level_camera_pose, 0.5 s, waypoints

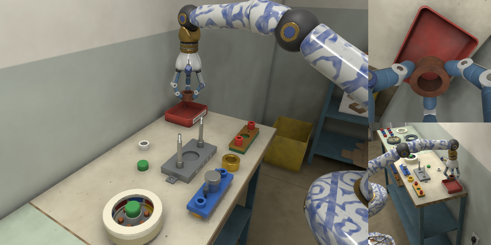R 14 332 841, -2 100 3, -85 -3 53, 41, tips 0 -28 146, 25 14 146, -25 15 146. Base. Camera 431, 0 47 88, 100 0 0
R504583460498600503415497553041t500500500i500500500m500500500 B500500500

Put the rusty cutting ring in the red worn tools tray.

R502588460499600502416498554026t500523489i471484483m530481481
